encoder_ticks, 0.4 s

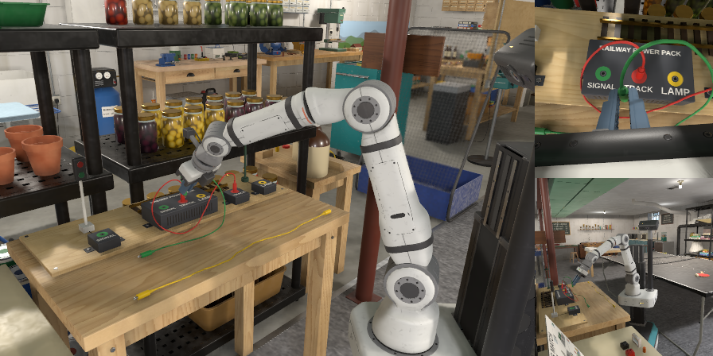R joints 22 14 100 -27 31 33, 618 -281 128, 47 -44 -77, -61 -79 7, 11. Torso joints 289. Base. Camera 406 851 592, -1 -94 -35, -100 0 3
2298,2211,3183,1743,2400,2428,11,289,0,0,2048

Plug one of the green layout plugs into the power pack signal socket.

2264,2295,3118,1597,2385,2689,0,289,0,0,2048
